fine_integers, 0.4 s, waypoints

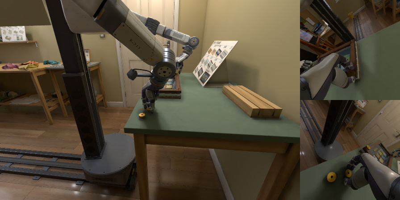R 323 -370 817, 0 -1 -100, -32 95 -1, 32, tips 15 23 125, 24 70 125, 6 70 125, -10 40 66, -22 39 60. L 554 96 861, 0 0 -100, 99 16 0, 17, tips 15 -30 124, 25 -61 125, 5 -63 125, -10 -43 56, -22 -42 51. Base. Camera 302 -887 1078, 4 92 -40, 100 -6 -3
32262,-36959,81722,5132,-30949,191,3245,1496,2297,12463,2407,7049,12550,593,7035,12546,-993,3998,6562,-2152,3880,5959,55382,9625,86130,-20283,-23919,-25,1745,1472,-2964,12418,2467,-6104,12511,523,-6315,12493,-1000,-4298,5557,-2185,-4162,5061,0,0,0

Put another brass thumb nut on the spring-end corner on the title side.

32189,-37044,81623,5132,-30961,204,2124,1496,2896,12463,2407,6449,12550,593,6535,12546,-998,4008,6563,-2130,3875,5967,55330,9546,86332,-20318,-23899,-32,390,1472,-3065,12417,2466,-6002,12511,523,-6217,12493,-1016,-4279,5558,-2147,-4163,5067,10,-1,0
